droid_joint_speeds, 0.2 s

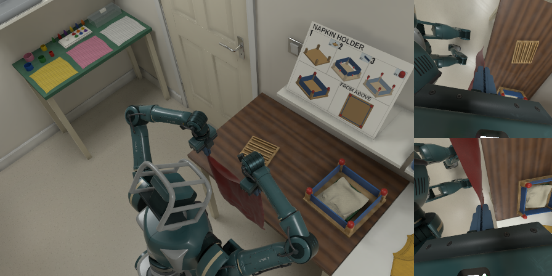R joints 133 40 -84 107 -49 108 -14, 321 -141 1115, 5 1 -100, 100 0 5, 2. L joints 144 39 -98 108 -45 101 -19, 321 137 1111, 5 0 -100, 100 1 5, 2. Torso joints 265. Base. Camera -168 -658 2369, 33 53 -78, 73 -67 -14

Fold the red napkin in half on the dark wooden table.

[0.14, 0.09, -0.25, 0.16, 0.04, -0.19, -0.06, 1.00, -0.04, 0.12, 0.00, 0.17, -0.03, -0.16, 0.04, 0.95, -0.002, 0.000, 0.000, 0.00]
